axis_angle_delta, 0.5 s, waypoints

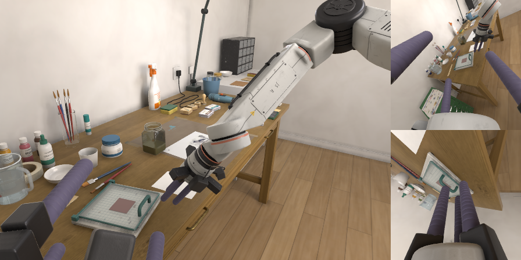R 679 -112 840, 57 14 -81, -78 -20 -59, 25. L 535 215 1072, 52 -85 -7, -80 -46 -38, 116. Camera 334 358 1280, 46 -80 -39, -86 -51 2

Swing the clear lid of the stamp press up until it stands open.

right position: 3.2 0.9 -3.9; rotation: 0.93 0.01 -0.37 0.1
left position: 0.0 0.0 0.0; rotation: 0.74 -0.63 -0.24 0.1
